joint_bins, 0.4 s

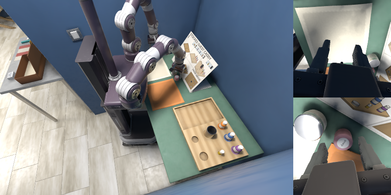R joints -48 63 12 68 0 37 -6, 397 181 55, 1 1 -100, 81 -59 0, 64. L joints 52 -7 48 118 -1 21 39, 212 382 180, 0 0 -100, 100 0 0, 48. Torso joints 766. Base. Camera 194 -629 973, -5 54 -84, 100 -1 -7

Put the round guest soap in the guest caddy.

128 136 129 122 129 123 127 141 128 128 128 128 128 128 128 131 128 128 128 128
